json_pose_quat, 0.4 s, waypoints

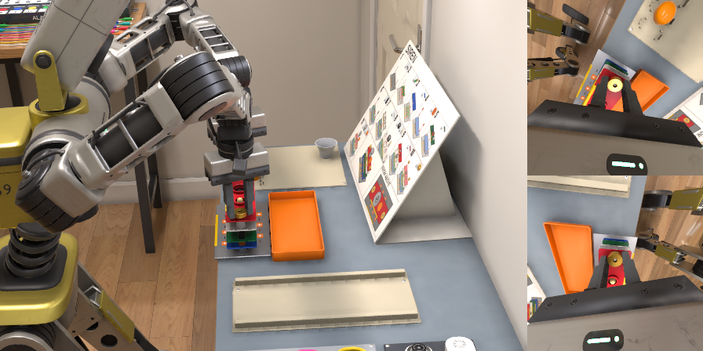R 343 -10 98, 0 1 -100, -97 -26 0, 25. L 352 159 97, 0 0 -100, 97 25 0, 25. Base. Camera 306 -1413 912, 5 88 -47, 100 -8 -5
{"right": {"position": [0.343, -0.010, 0.098], "rotation": [0.002, -0.794, 0.608, 0.002], "gripper": 0.025}, "left": {"position": [0.352, 0.159, 0.097], "rotation": [0.000, 0.610, 0.792, 0.000], "gripper": 0.025}, "base": [0.000, 0.000, 0.000]}

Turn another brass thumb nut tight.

{"right": {"position": [0.343, -0.011, 0.097], "rotation": [0.001, -0.964, 0.264, 0.001], "gripper": 0.037}, "left": {"position": [0.353, 0.159, 0.096], "rotation": [0.000, 0.268, 0.963, 0.000], "gripper": 0.040}}
